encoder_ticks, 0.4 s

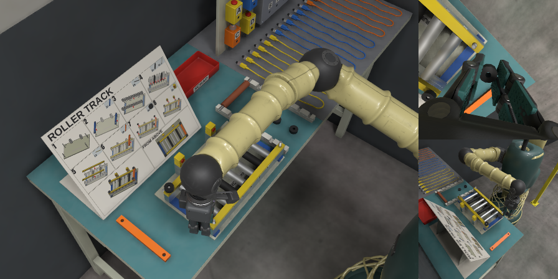R joints 109 5 93 85 -71 -96 -115, 665 239 115, 1 1 -100, -29 96 1, 23. Torso joints 405. Base. Camera 424 652 1151, 27 -51 -82, -88 -47 0
3293,2102,3110,3012,1236,956,738,23,405,0,0,2048

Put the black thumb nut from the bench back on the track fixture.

3260,2151,3160,3080,1213,914,289,14,405,0,0,2048
